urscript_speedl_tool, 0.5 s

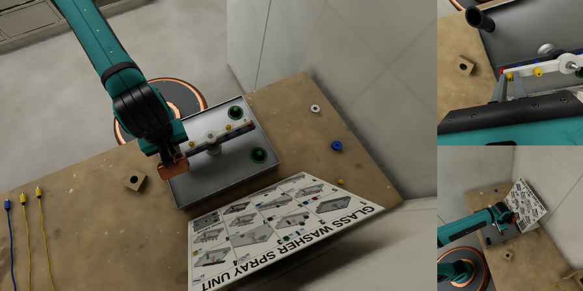R -162 557 200, 0 100 0, 92 0 40, 15. Camera 712, -5 93 36, 100 6 0

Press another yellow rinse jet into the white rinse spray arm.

speedl(in_tool([0.000, 0.000, -0.024, 0.00, 0.00, 0.00]), a=5)
rq_move(255)
